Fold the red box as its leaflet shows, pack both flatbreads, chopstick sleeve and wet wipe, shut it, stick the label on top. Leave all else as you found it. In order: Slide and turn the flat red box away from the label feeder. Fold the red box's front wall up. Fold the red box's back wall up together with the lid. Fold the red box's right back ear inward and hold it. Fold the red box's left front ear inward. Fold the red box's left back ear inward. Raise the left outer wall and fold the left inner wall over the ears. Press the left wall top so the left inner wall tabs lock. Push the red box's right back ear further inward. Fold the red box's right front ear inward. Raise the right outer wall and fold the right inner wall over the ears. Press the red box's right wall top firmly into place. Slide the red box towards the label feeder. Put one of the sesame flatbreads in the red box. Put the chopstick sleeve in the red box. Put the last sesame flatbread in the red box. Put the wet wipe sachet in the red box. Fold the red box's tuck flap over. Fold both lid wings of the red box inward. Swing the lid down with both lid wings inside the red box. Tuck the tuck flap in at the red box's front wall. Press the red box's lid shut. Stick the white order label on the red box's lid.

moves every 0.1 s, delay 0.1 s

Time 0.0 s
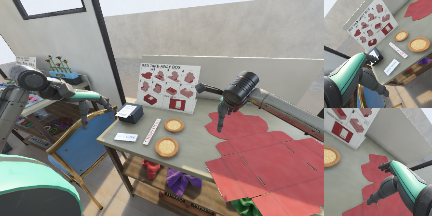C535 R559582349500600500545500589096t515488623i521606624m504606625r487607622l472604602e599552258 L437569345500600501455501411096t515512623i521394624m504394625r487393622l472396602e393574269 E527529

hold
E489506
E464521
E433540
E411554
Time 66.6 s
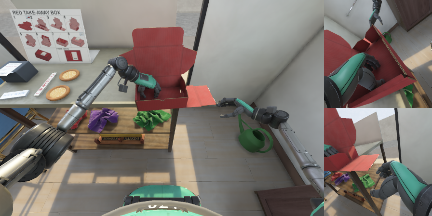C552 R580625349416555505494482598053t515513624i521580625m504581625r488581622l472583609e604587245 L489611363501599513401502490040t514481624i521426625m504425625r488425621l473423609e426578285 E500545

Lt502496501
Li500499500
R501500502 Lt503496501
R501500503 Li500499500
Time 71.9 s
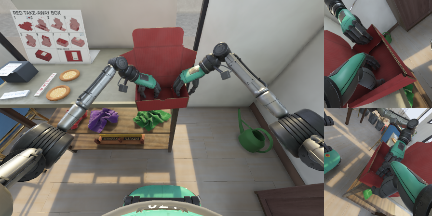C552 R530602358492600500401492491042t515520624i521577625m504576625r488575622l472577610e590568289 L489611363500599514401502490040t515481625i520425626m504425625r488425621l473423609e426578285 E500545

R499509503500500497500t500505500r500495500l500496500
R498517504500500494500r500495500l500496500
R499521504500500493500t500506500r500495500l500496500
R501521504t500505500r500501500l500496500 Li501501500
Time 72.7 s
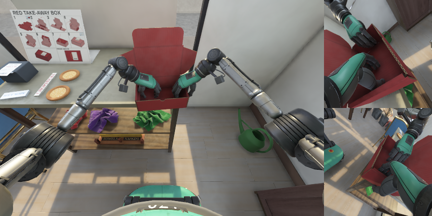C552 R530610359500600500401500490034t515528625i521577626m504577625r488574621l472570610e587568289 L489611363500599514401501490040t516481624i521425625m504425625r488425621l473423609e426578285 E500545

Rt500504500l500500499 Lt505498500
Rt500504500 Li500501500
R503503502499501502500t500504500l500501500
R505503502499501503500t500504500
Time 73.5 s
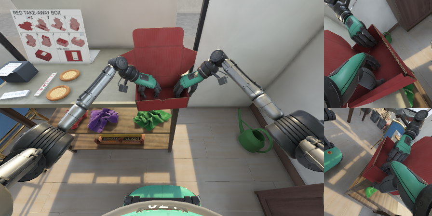C552 R532610359494600499401494490026t515537625i521578626m504579626r488577622l472573610e589569288 L489611363500599514401502490040t516480624i521425626m504425625r488425621l473423609e427578285 E500545

R508501503500501503500t500504499l500499500
Ri500498499m500498499r500499499l500500499
R506500502499501502500t501514494i500489498m500493498r500497499
Rt503528486i500480496m500488497r500495499l501498500 Li499502500
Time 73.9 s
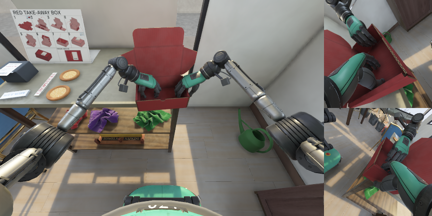C552 R533610359490600499401490490025t515541624i521581626m504581626r487580622l472576609e589569288 L489611363500599514401501490040t516480625i521425626m504425625r488425621l473423609e427578285 E500545

R505500503500501502500t505536478i499473494m501484496r500493499l501495500 Lt504500500
R504499503t505534479 Lt503500500
Rt505532480r501492499l500495500 Li500502500
Rm500489497r501493499l500495500
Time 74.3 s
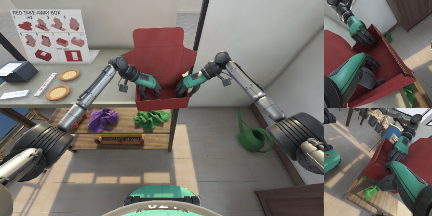C552 R534610359489599499401488490011t515548622i520574625m504574625r487575621l473574609e589570287 L489611363500599513401502490040t515481624i521426625m504425625r488425621l473423609e427578285 E500545

Rt505529482i500481495r500494499l500495500 Li500501500
Rt505529482r500495499
hold
Rt505530481i499484495m500493498r500496500l500496500
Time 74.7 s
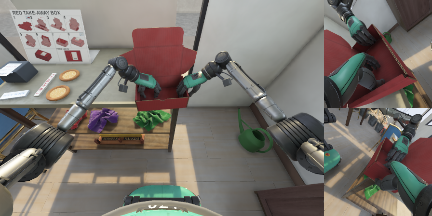C552 R534610359489599499401489490004t516550621i521568624m504569624r488570620l472571609e589570287 L489611363501599513401502490040t515481624i521427625m504425625r488425621l473423609e426578285 E500545

R500498502m500493498l500495500 Li501500500
Rr500496500l500496500
Rt505531481r500495499
Rl501498500
Ri500484495
Rm500493498l500497500
R500499502l500496500 Lt502499501
Rt504530481
R499501502500502499500r501495499
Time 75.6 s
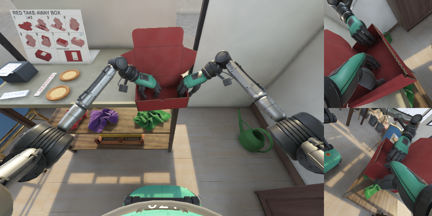C552 R534610359489599499401489489003t516550622i521568624m504568624r487569621l472570609e589569287 L489611363500599514401502489040t516481624i521426625m504425625r488425621l473423609e426578285 E500545

R497504502500502495500
R494506502500501491500 Lt502499500
R492509501501501489500i499485496m501492497l500499500
R492510501500501492500t502518491i500492498m500496499r500497499 Li500499500
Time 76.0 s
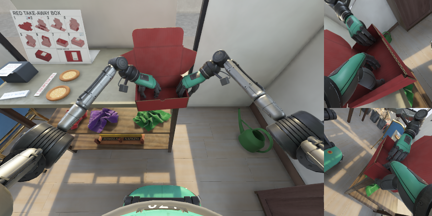C551 R533611359499600500401499490003t516549622i521567624m504568624r488568621l472568609e588568289 L488611363500599514401501489040t515481625i521427625m504425625r488425621l473423609e426578285 E500545

R493508501t500502499i500499500m500500501r500501500l500501500
R493506501498500501500t500500499i500502500m500502500r500502500l500502500
R493504501499500503500t500501499i500503500m500503500r500503501l500503500
R495496501499500503500t499502498i500504500m500504500r500503500l500503500
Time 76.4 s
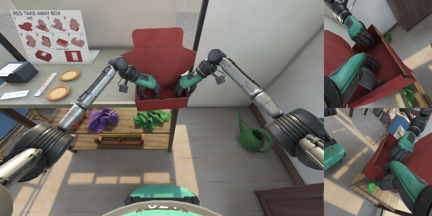C552 R532610359502600501400502490010t516543624i521568624m504568624r488569621l472570609e587568289 L489611363500599514401501490040t514481624i521426625m504425625r488425621l473423609e426578285 E500545

R497482502499500504500t499504498i500504500m500504500r500504500l500503500 Lt504498501i500499501
R498469505499500504500t499495499i500507501m500506501r500506500l500505500
R498463505499500504500t499486499i500505501m500504501r500503500l500502500 Li500499501
R503466507499500504500t499484499i500502501m500501501r499500500l500499500 Lt504499500
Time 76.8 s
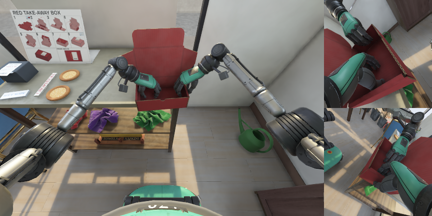C552 R531601360496600500401496491023t515536624i521574625m504575624r488574621l473574609e588565291 L489611363500599513401501490039t515480625i521426626m504425625r488425621l473423609e426578285 E500545

R514475511i500499500m500498500r499497500l500497500
R518487512499500501500t500496500i500497500m500497500r500496500
R511502508t500501501i500496500m500496500r500496500 Lt504500500
R503511503i500496500m500496500
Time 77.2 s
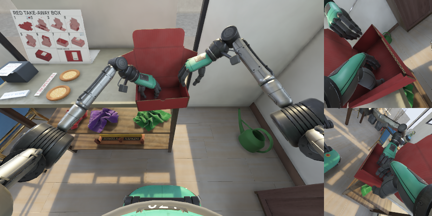C552 R536591363493600500401493491035t515523623i521573625m504573625r488571621l473572609e588562293 L489611363501599513401502490039t515480624i521426626m504425625r488425621l473423609e426578285 E500545

R500512502i500497501 Li499498500
R499511502i500498500
R500514502
R501516502 Lt505500501
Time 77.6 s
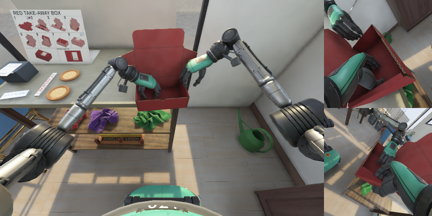C551 R536594364492600500401492491030t515525624i521569625m504570625r487569621l473572609e588562293 L489612363501599514401502490040t514480624i520426625m504425625r488425621l473423609e427578285 E500545

hold
Ri499500501m500500501
Li501499500
Lt506501501
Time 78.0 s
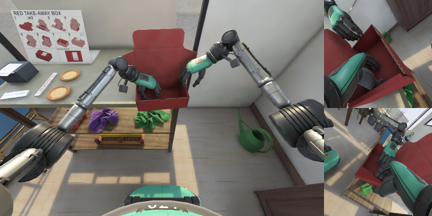C551 R536594364491600500401491490029t515525624i521569625m504569625r487569621l473572609e588563293 L489611364500599514401502490039t514480624i520425625m504425625r488425621l473423609e427578286 E500545

Ri499501501 L500502503499500500500
hold
Ri499501502 L501503503500500499500
Rm500501502 Li500501500
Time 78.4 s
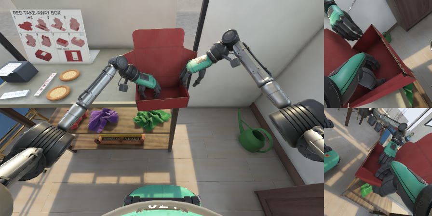C552 R536594364490600499401490490029t515525624i521568625m504569625r487569621l473572609e588563292 L489611363500599513401501490040t518481625i521425625m504425625r488425621l473423609e427578285 E500545

Lt501501500
Ri500502501 L500502502t500501500
Lt499500500
hold
Ri499502500m500501500 L500502502500500500500t498500500
hold
Lt498500499
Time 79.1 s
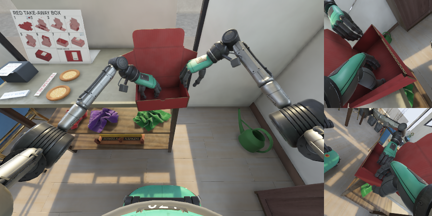C552 R536594364490600499401490490030t515525624i521569625m504569625r487569621l473572609e588563293 L489611363500599514401501490040t517481625i521426625m504425625r488425621l473423609e427578285 E500545

Ri499502500 Lt498500499
Lt498500499
Ri499502501 Lt498501500i500499500m500499500r500499500l500499500
R499507502 Lt499502500i500498500m500498500r500498500l500498500
R494496503500501496500i499503501 L500501502t500501500m500499500r500499500l500499500
R489499504500501494500 L499490502498499500500t500504500i500496500m500496500r500496500l500496500
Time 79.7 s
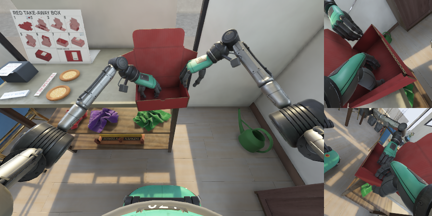C552 R535594364492600499401492490030t515525624i521570626m504569625r487569621l473572609e587562293 L489611363500599514401502490043t515482624i521425625m504424626r488424621l473422609e426578285 E500545

R485510503501500493500i500498500m500500501 L498472501i500495500
R488518501501500494500t500505500i501493500m500494500r500496500l500495500 L496456499500498499500i500497500
R495516500 L495448499500496499500
R500513500t500504500i500493499m500493499r500496500l500495500 L486452496499489498500
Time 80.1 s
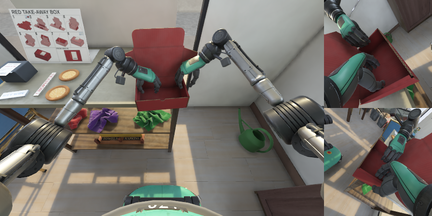C552 R531598364500600500400500491025t515527624i521567626m504567626r487567621l473569609e584562293 L488598363501599513401502487050t514485624i521420625m504421626r487420621l473418609e425573287 E500545

R501513500t500504500i500493499m500494499r500496500l500495500 L474463491499481497500
R499510499t500504500i500494500m500495500r500496500l500495500 L465474487498475495500
Rt500504500i500495500m500501500r500496500l500495500 L462479486498474494500
R500501498500501500500t500504500i500501500m500502500r500496500l500495500 L462482486498474495500
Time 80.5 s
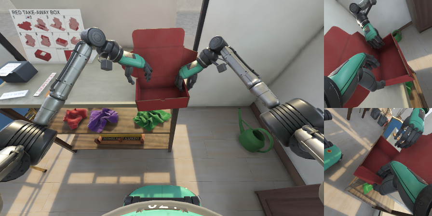C552 R531602364500600500400500491012t515532624i521559626m504560625r487562621l473563609e584564293 L476582359503599511409508459050t514486624i521420625m504421626r487420621l473418609e413574280 E500545

R501500496500504500500t500504500r500496500l500495500 L463483486498473495500
R501500494500506500500t500504500r500496500l500494500 L463482485498473495500
R500500493500506500500t500501500i500499500r500496500 L463482485498474495500
R500500495500504500500t501505498i500496499m500499499r500499500l500500499 L472487489499481496500
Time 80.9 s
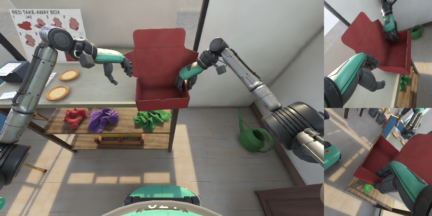C552 R531602362500600500400500497011t515535625i521561625m504562625r487558621l472557610e587566290 L459574353507599511434513426050t514486624i521420625m504421626r487420621l473418609e402575268 E500545

Rt501511496i500494498m500497499r500499500 L487495496
Rt501514495i500493498m500496499r500498499 L498500500499498500500
R500500501
Ri499493498r501497499
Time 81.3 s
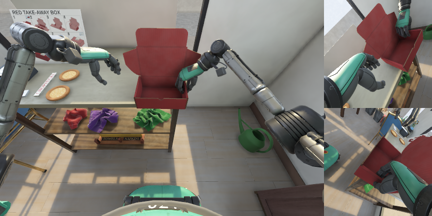C552 R531603362500600500400500499006t515538624i521558625m504559624r487557622l472558609e587566290 L454572351508599511444514418050t514486624i521420625m504421626r487420621l473418609e400575266 E500545

hold
hold
hold
R500499498 L500501499
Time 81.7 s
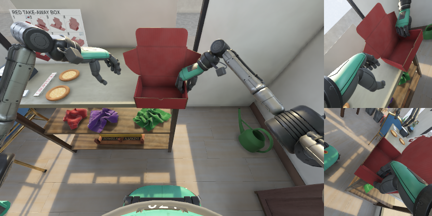C552 R531602362500600500400500499006t515538624i521558625m504559624r488557622l472558609e587566290 L454572351508599511444514418050t514486624i521420625m504421626r487420621l473418609e400574267 E500545

hold
L500500499
hold
hold
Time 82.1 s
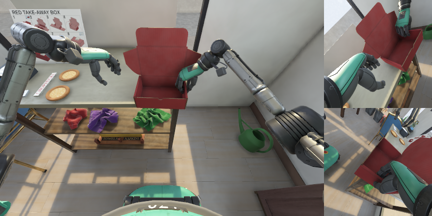C552 R531602361500600500400500499006t515538624i521558625m504559624r488557621l472558609e588566290 L454572351508599511444514418050t514486624i521420625m504421626r487420621l473418609e400575266 E500545

hold
B500504499
B501511497
B503521495
B504530493
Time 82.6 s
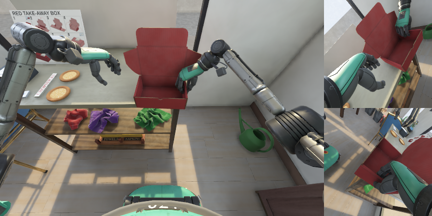C552 R530602361500600500400500499006t515538624i521558625m504559624r488557621l472558609e586566290 L454572351508599511444514419050t514486624i521420625m504421626r487420621l473418609e399575267 E500545

B505538491
B506545489
B507551487
B507556486
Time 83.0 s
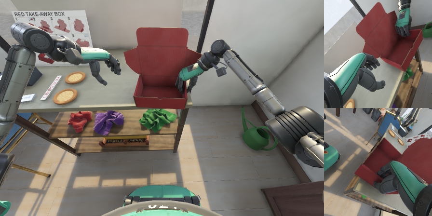C552 R531602361500600500400500499006t515538624i521558625m504559624r488557621l472558609e587566290 L454572351508599511444514419050t514486624i521420625m504421626r487420621l473418609e400575266 E500545

B508560485
B508564485
B509566484
R499500500 B509566484
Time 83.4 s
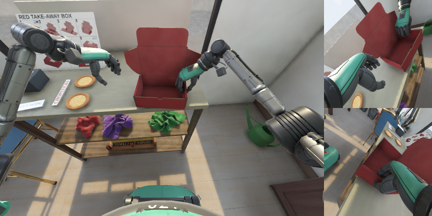C552 R531602361500600500400500499006t515538624i521558625m504559624r488557621l472558609e588566290 L454572351508599511444514419050t514486624i521420625m504421626r487420621l473418609e400575266 E500545

B509565484
B508563485
B508560485
B507555486
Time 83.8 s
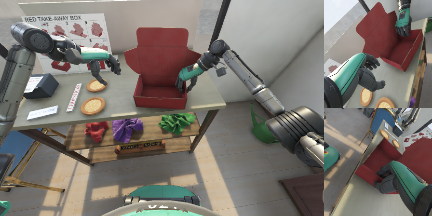C552 R531602361500600500400500499006t515538624i521558625m504559624r488557621l472558609e588566290 L454572351508599511444514418050t514486624i521420625m504421626r487420621l473418609e401575266 E500545

B506550488
B505543490
B505536491
B504528493
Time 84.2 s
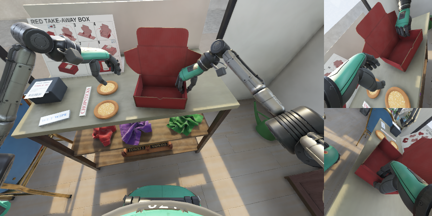C552 R531602361500600500400500499006t515538624i521558625m504559624r488557621l472558609e588566290 L454572351508599511444514418050t514486624i521420625m504421626r487420621l473418609e401575266 E500545

B502519495
B501510498
hold
hold
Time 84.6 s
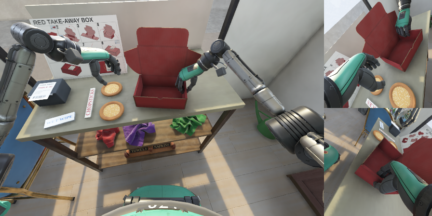C552 R531602361500600500400500499006t515538624i521558625m504559624r488556621l472558609e588566290 L454572351508599511444514419050t514486624i521420625m504421626r487420621l473418609e401575266 E500545

Rt500511497i500492497m500498499
hold
hold
hold
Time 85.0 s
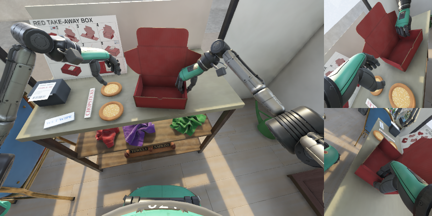C552 R531602361500600500400500499005t515538624i521558625m504558624r488556621l472558609e588566289 L454572351508599511444514418050t514486624i521420625m504421626r487420621l473418609e400575266 E500545

hold
hold
Rt500506498i500496499m500499500r500499500 L495511502493493504500
Rt500499500i500499500m500499500r500499500 L490523504486486508500
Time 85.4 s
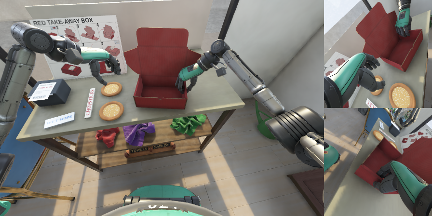C552 R531602361500600500400500499006t515537624i521558625m504558624r488557622l472558609e587566290 L453574351506600508447509416050t514486624i521420625m504421626r487420621l473418609e400574267 E500545

Ri500501500m500501500r500501500l500501500 L488533506483484509500
Rt500499500i500502500m500502500r500502500l500502500 L489541505484486508500
Rt500499500i500502500m500503500r500503500l500503500 L493548503489490506500
R500495499t500498500i500503500m500503500r500503500l500503500 L496548501495494504500
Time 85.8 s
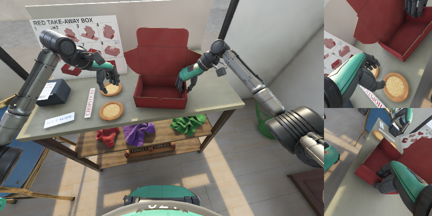C552 R531602361500600500400500499010t515535624i521560625m504560624r488559622l473560609e587566289 L449591352495599485465484408050t514486624i521420625m504421626r487420621l473418609e403574270 E500545

R502474498500502501500t500490500i500508500m500509501r500510500l500509500 L498531500
R507453497501506502500t500485500i500513500m500514501r500513500l499514501 L499510500500500500500
R518453492503514505500t500482500i500516500m500517501r500517500l498518501
R529465486503522508500m500511500l500513500
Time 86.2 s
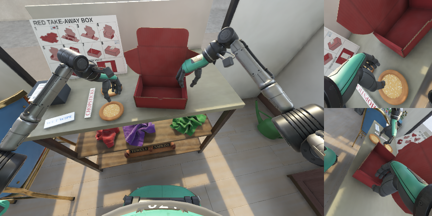C552 R534587360497600502401496510039t515521625i521574625m504575625r488573622l471575610e594564287 L448600352494598483467482407050t514486624i521420625m504421626r487420621l473418609e404576268 E500545

R534476484504526509500m500504500r500507500 L501499499
R534480484504527509500
R533481484504527510500
R533481485504527510500
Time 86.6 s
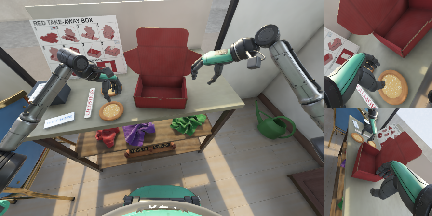C552 R548577354485598512414481547050t515514624i521579625m504579625r488580622l472582609e611567269 L448599352494598484467483407050t514486624i521420625m504421626r487420621l473418609e403576268 E500545

R533482485504527509500
R530483485503525508500
R517489490502515505500
R505496497501505502500
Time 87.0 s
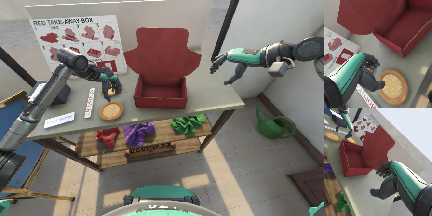C552 R560570349480595523437469571050t515514624i521579625m504579625r488580622l472582609e622563252 L448599352494599484467483407050t514486624i521420625m504421626r487420621l473418609e403577269 E500545

hold
hold
hold
hold
